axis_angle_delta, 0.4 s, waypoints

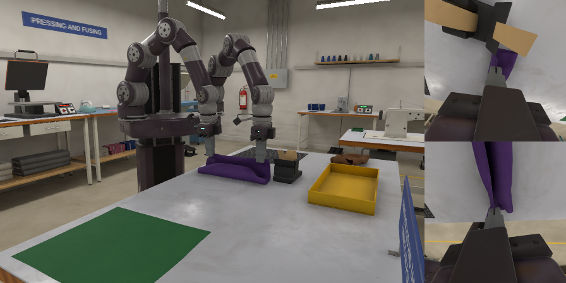R 338 25 940, -6 9 -99, 54 -84 -11, 2. L 511 132 940, -3 3 -100, 55 -84 -4, 2. Base. Camera 1305 -525 1195, -85 49 -19, 50 87 0

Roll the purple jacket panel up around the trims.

right position: 0.8 -1.4 0.2; rotation: 0.88 0.46 0.09 1.8; gripper: 0.0
left position: 0.9 -1.2 0.0; rotation: -0.70 -0.68 -0.23 0.1; gripper: 0.0
base: 0.0 0.0 0.0
